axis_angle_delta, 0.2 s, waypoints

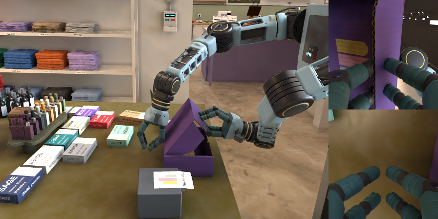R 619 -102 50, 29 9 -95, -95 17 -27, 5, tips 18 -11 131, 19 11 131, -19 11 131, -19 -11 131. L 446 -67 155, 95 -13 27, -26 5 96, 0, tips 18 7 128, 19 -6 131, -19 -6 132, -19 7 129. Base. Camera 679 800 512, -12 -93 -35, -99 12 2

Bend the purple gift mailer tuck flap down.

right position: 0.0 0.1 -0.1; rotation: -0.15 -0.06 -0.99 0.3; gripper: 1.3; thumb: 0.0 0.0 0.0; index: 0.0 0.8 0.1; middle: 0.0 0.1 0.0; ring: 0.0 0.0 0.0
left position: -0.3 0.2 0.4; rotation: 0.23 0.97 0.07 7.7; thumb: 0.0 0.2 0.0; index: 0.0 -0.2 0.0; middle: 0.0 -0.2 0.0; ring: 0.0 0.2 0.0
base: 0.0 0.0 0.0
